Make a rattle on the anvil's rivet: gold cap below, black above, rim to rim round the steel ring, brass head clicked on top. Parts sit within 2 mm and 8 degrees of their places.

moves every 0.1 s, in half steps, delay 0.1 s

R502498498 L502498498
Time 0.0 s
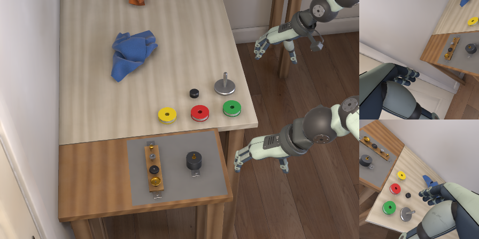C550 R556764525501600500403501524081t513490603i518589604m503590605r489590602e642705544 L536749426500600500597499475080t513510603i518411604m503411605r489410602e593685362

B504500500
B513500500
B524500500
B535500500
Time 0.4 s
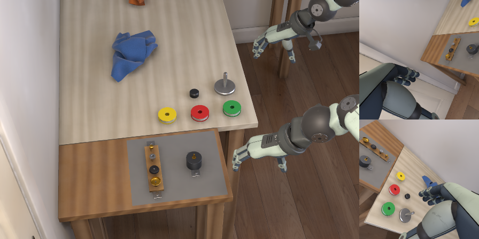C550 R554763526500600500403500524081t513490603i518589604m503590605r489590602e640705544 L534748427500600500597500475080t513510603i518411604m503411605r489410602e591685363

B544500499
B548500499
B548500499
B544500500
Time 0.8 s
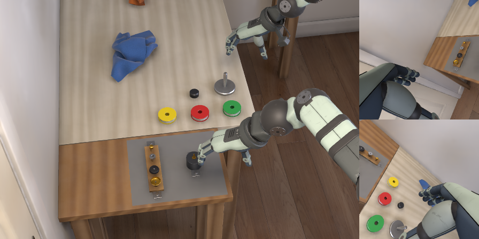C550 R532764532501600500403501525081t513490603i518589604m503590605r489590602e618705550 L511749433501600499597499475080t513510603i518411604m503411605r489410602e568685369

L509496496 B537500500
B528500500
B516500500
hold
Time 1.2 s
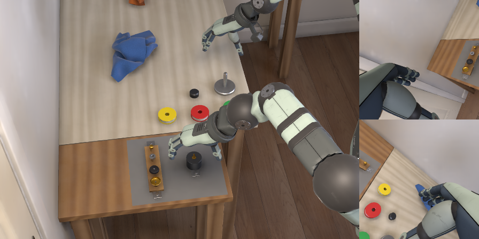C550 R520764535501600500403501525081t513490603i518589604m503590605r489590602e607705553 L500749436501600499597499475080t513510603i518411604m503411605r489410602e557685372

hold
hold
hold
hold
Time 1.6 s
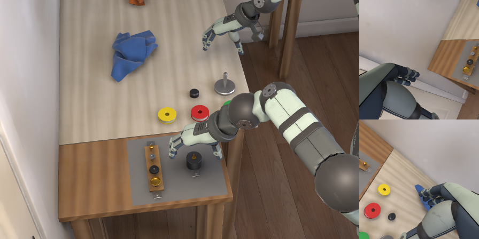C550 R522763534500600500403500525081t513490603i518589604m503590605r489590602e607705553 L501748436500600500597500475080t513510603i518411604m503411605r489410602e557685371

hold
hold
hold
hold
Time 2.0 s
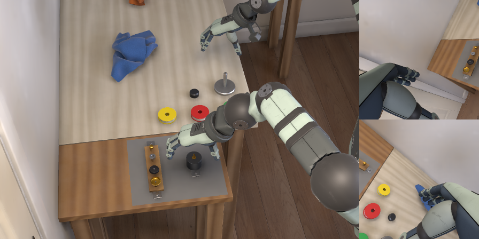C550 R520764535501600500403501525081t513490603i518589604m503590605r489590602e607705553 L500749436501600499597499475080t513510603i518411604m503411605r489410602e557685372

hold
hold
Rr500495501
Ri501500500m501500500r500472498
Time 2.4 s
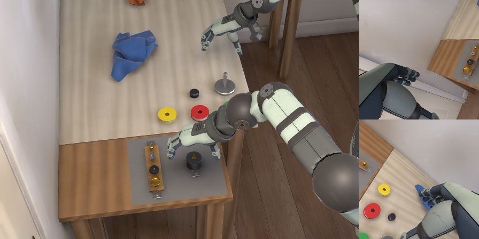C550 R521764535501600500403501525081t513490603i518589604m503590605r489590602e607705553 L500749436501600500597499475080t513510603i518411604m503411605r489410602e557685372

Ri502500500m502500500r501448478
Rr502452460
Rr501473457
Rr501492475
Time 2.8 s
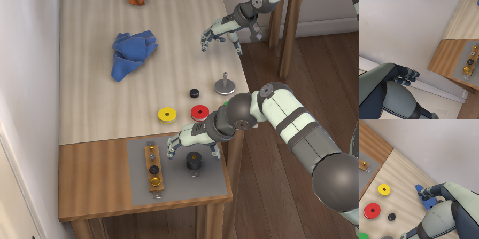C550 R521764535501600500403501525081t513490603i520589604m505590605r491534567e607705553 L500749436501600500597499475080t513510603i518411604m503411605r489410602e557685372

hold
Rr500500496
R496502491500498500500t500503501i500494501m500497500
R488510476500496500500t500506501i500491501m500493500
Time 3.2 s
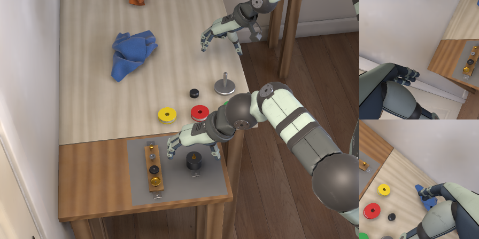C550 R520764535501600500403501525081t513489603i520589604m505590605r492533557e607705553 L500749436501600500597499475080t513510603i518411604m503411605r489410602e557685372

R474518458500494500500t500509501i500489501m500490500
R461526438500492500500t500511501i500489500m500489500
R450532426500490502500t500511500i500489500m500489500
R447536420500490502500t500511500i500489500m500489500
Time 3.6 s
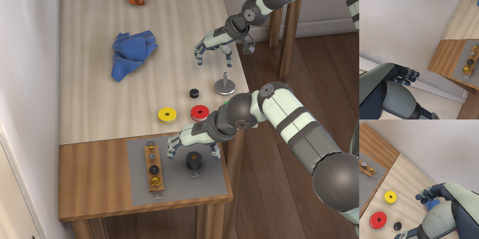C550 R514769525501600500402501520064t513500605i520575606m505578605r491534556e599703549 L500749436501600499597499475080t513510603i518411604m503411605r489410602e557685372

R447536420500492500500t500510500i500494500m500489500
R447536420500492500500t500510500i500495500m500495500
R449536420500490502500t500504500i500497500m500495500e424514450
R449536420500490502500t500503500m500497500e428522452
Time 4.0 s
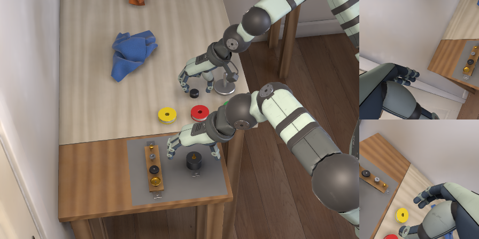C550 R502777508501600501401501513042t513512605i520566606m505568605r491534556e583702539 L500749436501600500597499475080t513510603i518411604m503411605r489410602e557685372

R448536422498490502500t500502500i500498500
R448536422498490500500t501514498i500492499m500493499r500500498
R450536422500490500500t500501500i500499500m500499500r500500499
R450538422500490502500
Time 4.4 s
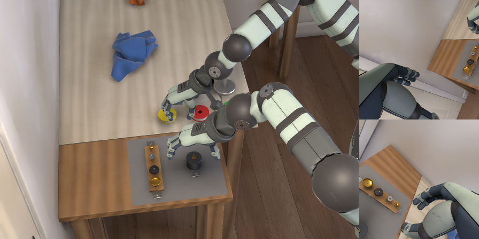C550 R490785490501600500400501505030t513519604i520561605m505562605r491534555e568706527 L500749436501600500597499475080t513510603i518411604m503411605r489410602e557685372

R452544425500490502500r500500501
R458548436500490502500
R464554445500490502500t500499500
R470556457500490502500
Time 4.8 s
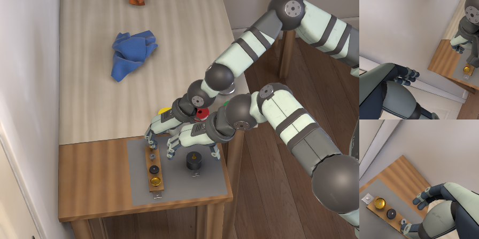C550 R480796475501600500400501498037t513514605i520563606m505564605r491534555e557714513 L500749435501600500597499475080t513510603i518411604m503411605r489410602e557685372

R478556465500492502500
R483554473498492502500
R488548480498492500500
R492534489500492500500
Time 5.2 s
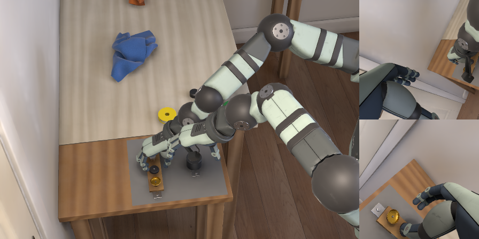C550 R475808468500600500400500491036t513515605i520563606m505564605r491534556e551723506 L500749435501600500597499475080t513510603i518411604m503411605r489410602e557685372

R497520494500494502500
R502508498
hold
R502498502
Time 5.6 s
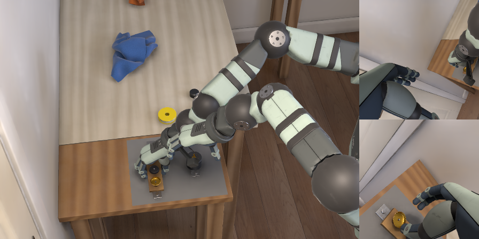C550 R474812466500600500401500488036t513515605i520563606m505564605r491534556e549728504 L500749436501600500597499475080t513510603i518411604m503411605r489410602e557685372

hold
R502506502
R504522501
R504534499
R504536499
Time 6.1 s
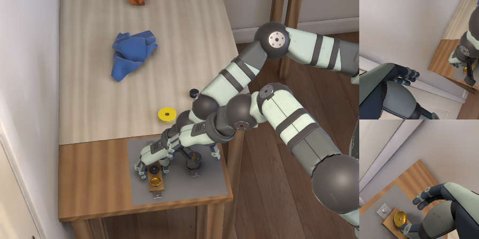C550 R474814466500600500401500488036t513515605i520563606m505564605r491534556e549729504 L500749435501600500597499475080t513510603i518411604m503411605r489410602e557685372

R504530499
R502522502e494526501
R502514502
hold
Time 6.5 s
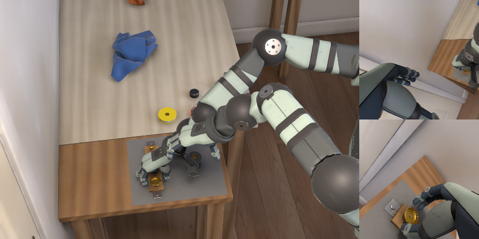C550 R474821466500600500401500488036t513515605i520563606m505564605r491534556e548734503 L500749435501600500597499475080t513510603i518411604m503411605r489410602e557685372

hold
Rt500502500i500498500m500499500
Rt500506500i500495500m500495500
Ri500494500
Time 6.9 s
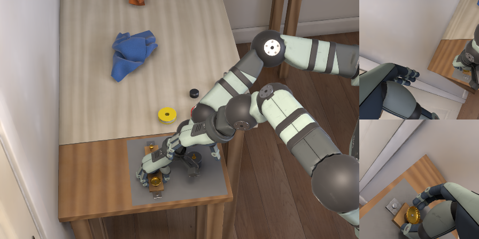C550 R474822466500600500401500488035t513515605i520563606m505563605r491534556e548735504 L500749435501600500597499475080t513510603i518411604m503411605r489410602e557685372

Rt500505500i500494500m500495500
Rt500505500i500495500m500495500
Rt500502500i500499500m500499500
Rt500504499i500498499m500499499r500500498
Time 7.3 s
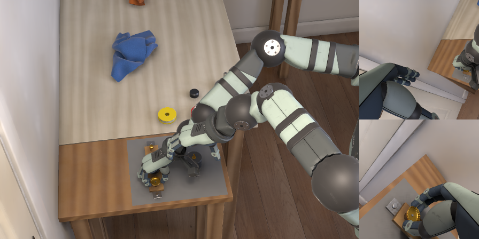C550 R474822466500600500401500488024t513520605i520557606m505558605r491534556e548735504 L500749436501600500597499475080t513510603i518411604m503411605r489410602e557685372

hold
R502496502t500506499i500496499m500497499r500500497
R502494502
R502494500r500500498
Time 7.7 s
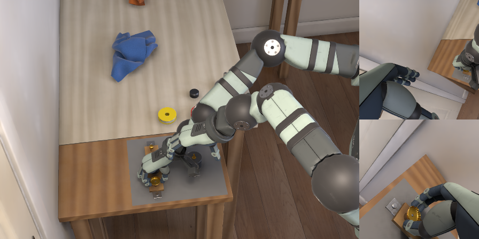C550 R474821466500600500401500488023t513521605i520556605m505557605r491534553e548734504 L500749436501600500597499475080t513510603i518411604m503411605r489410602e557685372

R502494500
R502492500t501505499r500501499
R502490502
R502490502
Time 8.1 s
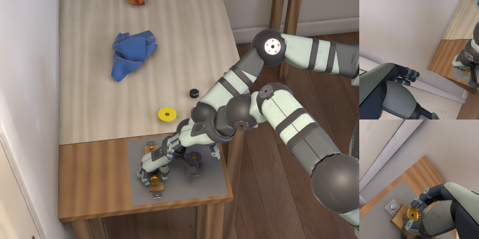C550 R474820466500600500401500488022t513521605i520556605m505557605r491535551e548734504 L500749436501600500597499475080t513510603i518411604m503411605r489410602e557685372

hold
hold
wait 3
R506498501
hold
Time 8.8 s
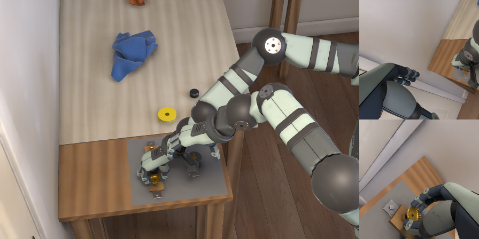C550 R474820466500600500401500488022t513521605i520556605m505557605r491535551e548733504 L500749436501600500597499475080t513510603i518411604m503411605r489410602e557685372

hold
hold
R509486506
R523476514
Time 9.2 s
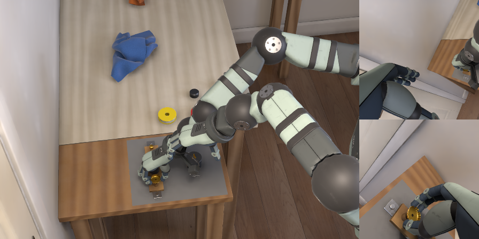C550 R475819466500600500401500488022t513521605i520556605m505557605r491535551e548733504 L500749436501600500597499475080t513510603i518411604m503411605r489410602e557685372

R544472531
R565474543
R581478555
R585486558500498498500
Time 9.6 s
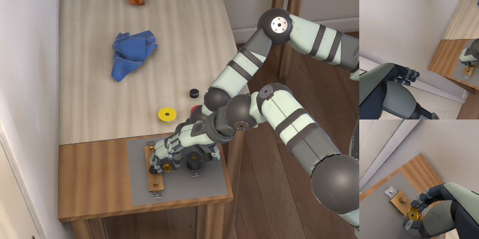C550 R485814473499600500401499488022t513521605i520556605m505557605r491535551e552725513 L500749435501600500597499475080t513510603i518411604m503411605r489410602e557685372

R576492552
R560498538
R539506526
R523508514
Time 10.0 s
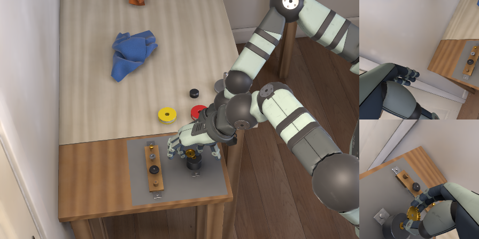C550 R500813484500600500401500487022t513521605i520556605m505557605r491535551e560719526 L500749436501600500597499475080t513510603i518411604m503411605r489410602e557685372

R511506506e502512512
Re499512506
hold
hold
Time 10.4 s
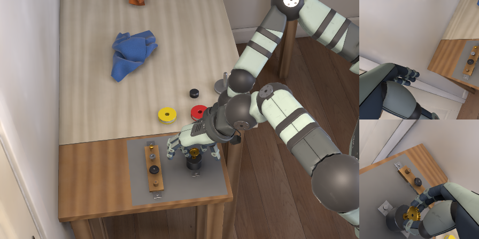C550 R501814485500600500401500487022t513521605i520556605m505557605r491535551e561720529 L500749436501600500597499475080t513510603i518411604m503411605r489410602e557685372

hold
hold
hold
R502498498
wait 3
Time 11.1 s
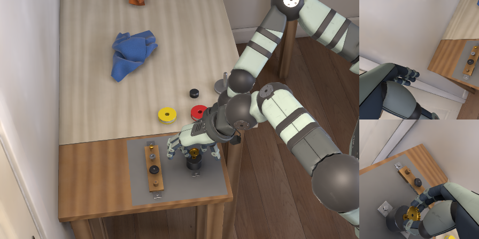C550 R501814485500600500401500487022t513521605i520556605m505557605r491535551e561720529 L500749436501600500597499475080t513510603i518411604m503411605r489410602e557685372

R500500502
R500504502
R500508502
R502510500
R502510500
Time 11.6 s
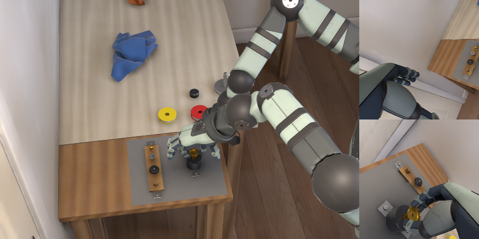C550 R501815485500600500401500487022t513521605i520556605m505557605r491535551e561720529 L500749436501600500597499475080t513510603i518411604m503411605r489410602e557685372

R502510500
R502510500
R502508500
R502504500
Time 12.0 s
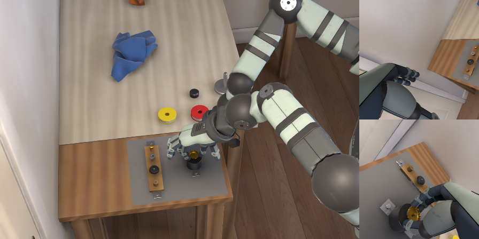C550 R501818485500600500401500487022t513521605i520556605m505557605r491535551e560722529 L500749436501600500597499475080t513510603i518411604m503411605r489410602e557685372

hold
hold
hold
R504500499
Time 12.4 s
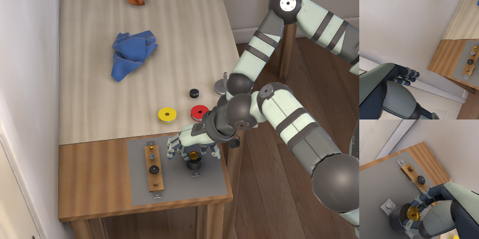C550 R501818485500600500401500487022t513521605i520556605m505557605r491535551e560722529 L500749436501600500597499475080t513510603i518411604m503411605r489410602e557685372

Rt501504499i499498500m500499500
Rt500501500i500499500
Rt500499500i500500499m500501500
Ri500501500
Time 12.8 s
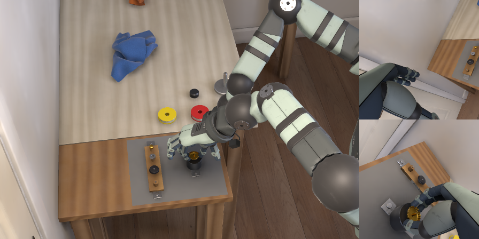C550 R501818485500600500401500487023t513521605i520556605m505558605r491535551e560722529 L500749436501600500597499475080t513510603i518411604m503411605r489410602e557685372

Rt500499500i500501500m500501500
Rt500499500i500501500m500501500
Rt500496500i500503500m500503500
Ri500504500
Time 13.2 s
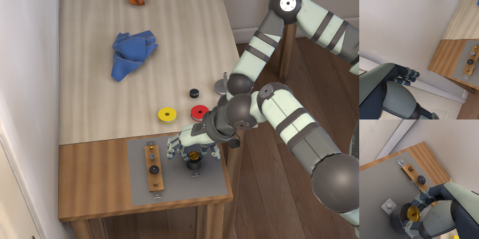C550 R501818485500600500401500487026t512520605i520557605m505559605r491535551e560722529 L500749436501600500597499475080t513510603i518411604m503411605r489410602e557685372

Ri500503500m500503500
Rt500499500
R502496500
R502482500
R500466500t500503500i500499500m500499500r500499504
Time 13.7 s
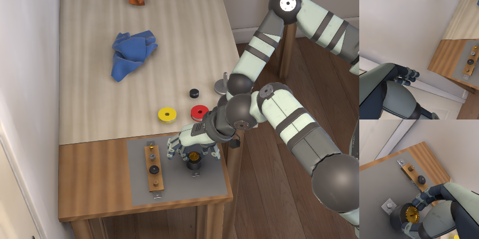C550 R501818485500600500401500487032t512517605i520561605m505562605r491535551e560722529 L500749436501600500597499475080t513510603i518411604m503411605r489410602e557685372

R492466499t500502500m500498500
R480476502t500506499i500498500r500499502
R458486503t500502500i500499500m500499500r500500501
R438496505t500501500
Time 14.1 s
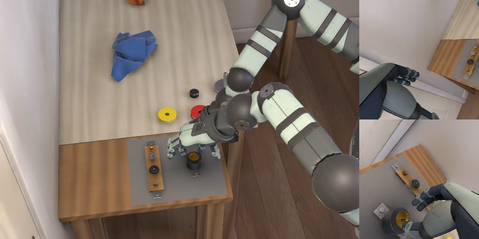C550 R499812485500600500401500487028t513519605i520560605m505560605r491534555e561719528 L501749436501600500597499475080t513510603i518411604m503411605r489410602e557685372

R422502508t500503500i500498500m500498500
R416504509t500501500i500499500m500499500
R424508507500500502500t500502500
R440514505t500499500m500499500
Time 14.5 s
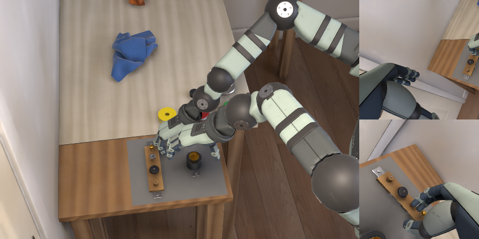C550 R483812486501600500401501487024t513522604i520558605m505559605r491534555e556723522 L500749436501600500597499475080t513510603i518411604m503411605r489410602e557685372

R462514503
R476512504
R491506504
R500502500
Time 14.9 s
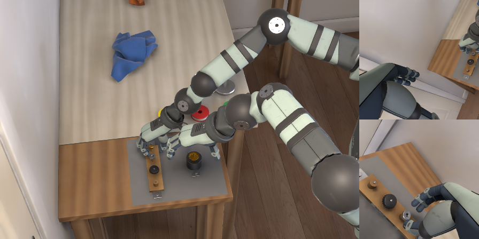C550 R473815487500600500401500487024t513521604i520558605m505558605r491534555e552729517 L500749436501600500597499475080t513510603i518411604m503411605r489410602e557685372

hold
R502498500
R502500500
R498512500
R496526501
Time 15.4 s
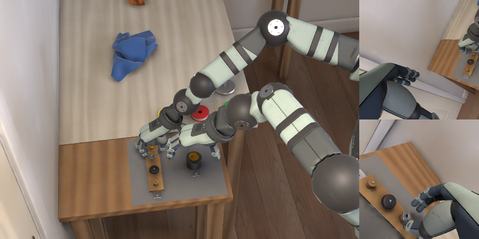C550 R472816487500600500401500487024t512521604i520558605m505558605r491534555e552730517 L500749436501600500597499475080t513510603i518411604m503411605r489410602e557685372

R498528500
R500518500
R504508499
R504502499
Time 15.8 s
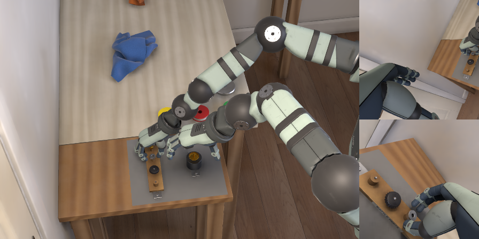C550 R471821487500600500401500487024t512521604i520558605m505558605r491534555e550734516 L500749436501600500597499475080t513510603i518411604m503411605r489410602e557685372

hold
Rt500501500i500499500m500499500
Rt500505500i500496500m500496500
hold
Ri500495500m500496500
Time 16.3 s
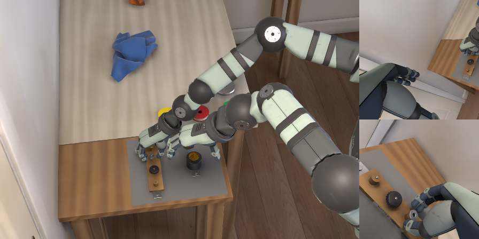C550 R472822487500600500401500487022t513522604i520557605m505557605r491534555e550734516 L500749436501600500597499475080t513510603i518411604m503411605r489410602e557685372

Rt500504500i500495500m500495500
Rt500503499i500499500m500499500
Rt500504499r500500498
Rt500506498i499498499m500498499
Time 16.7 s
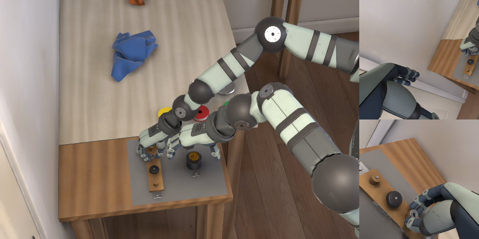C550 R472822487500600500401500487014t513526605i520552605m505553605r491534555e550734516 L500749436501600500597499475080t513510603i518411604m503411605r489410602e557685372

Rr500500498
Rt500505499r500500498
R500496500i500499500r500500498
R500494500
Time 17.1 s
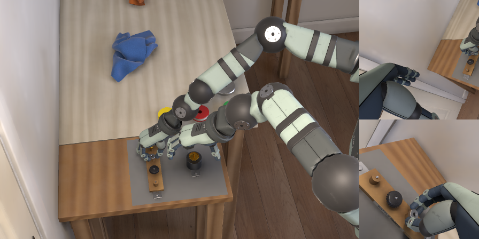C550 R472822487500600500401500487013t513527604i519551605m505553605r491534553e550734516 L500749436501600500597499475080t513510603i518411604m503411605r489410602e557685372

R502492500
R502492500
R502494500r500501499
R504492499
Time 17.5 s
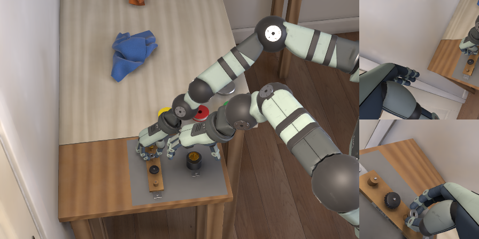C550 R471820487500600500401500487013t513527604i520551605m505553605r491534551e551733516 L500749436501600500597499475080t513510603i518411604m503411605r489410602e557685372

R504492499
R504494501
hold
hold
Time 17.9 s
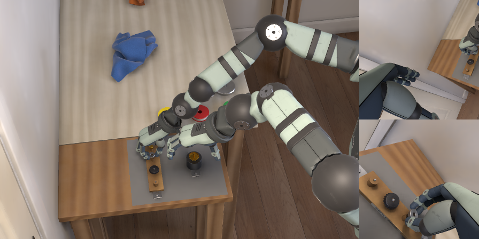C550 R472819487500600500401500487013t513527604i520551605m505553605r491535550e551732516 L500749436501600500597499475080t513510603i518411604m503411605r489410602e557685372

hold
R510488498
R522478498e509486517
R546472498
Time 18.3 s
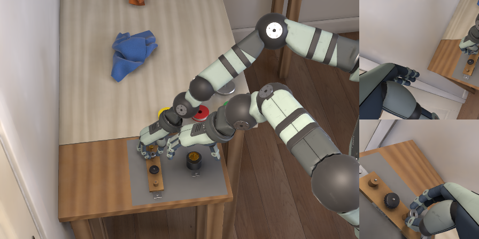C550 R473818487500600500401500487013t513527604i520551605m505553605r491535550e551732516 L500749436501600500597499475080t513510603i518411604m503411605r489410602e557685372

R572476495
R588480493
R594486492
R584492493
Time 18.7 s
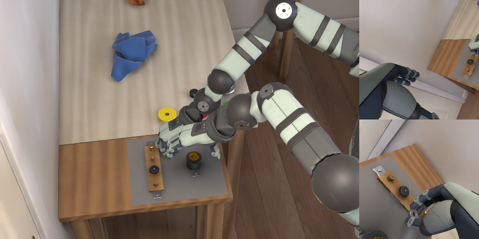C550 R488813486499600500401500487013t513527604i520551605m505553605r491535550e556724524 L500749436501600500597499475080t513510603i518411604m503411605r489410602e557685372

R566496494
R544502496t500505499
R526506497
hold
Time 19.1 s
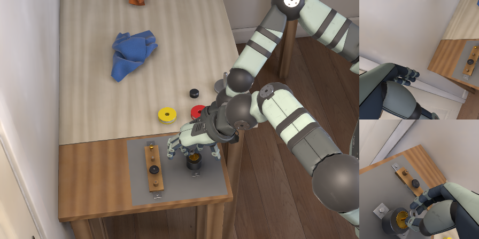C550 R500813485500600500401500487012t513527604i520551605m505553605r491535550e561719528 L500749436501600500597499475080t513510603i518411604m503411605r489410602e557685372

R504502499
hold
hold
R502500500
R504502499
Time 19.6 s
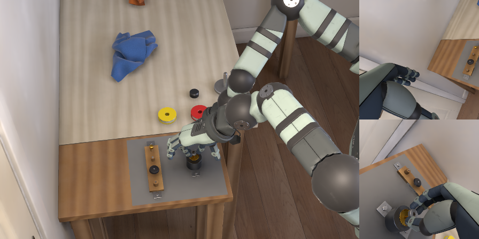C550 R501814485500600500401500487012t513527604i520552605m505553605r491535550e561719529 L500749436501600500597499475080t513510603i518411604m503411605r489410602e557685372

R504506499
R502508500
R502510500
R502510500
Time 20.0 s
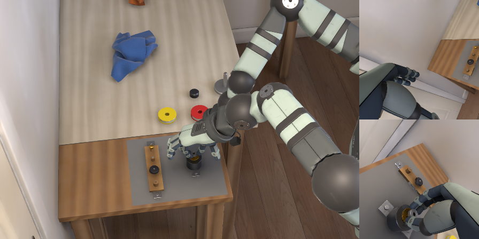C550 R501815485500600500401500487012t513527604i520552605m505553605r491535550e561720528 L500749436501600500597499475080t513510603i518411604m503411605r489410602e557685372

hold
hold
hold
R502500502t500502500m500499500
Rt500499500i500499500m500499500
